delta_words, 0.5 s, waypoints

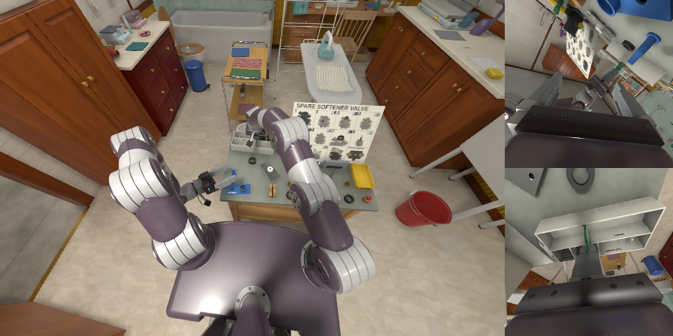R 24 671 616, 6 93 36, -99 0 17, 3. L -105 642 376, 85 7 52, -49 43 75, 94. Base. Camera 773, 0 85 53, 100 0 0

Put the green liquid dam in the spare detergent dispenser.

R left 1 down 38 tipaway 0 close 3 L right 0 tipaway 0 B500500500
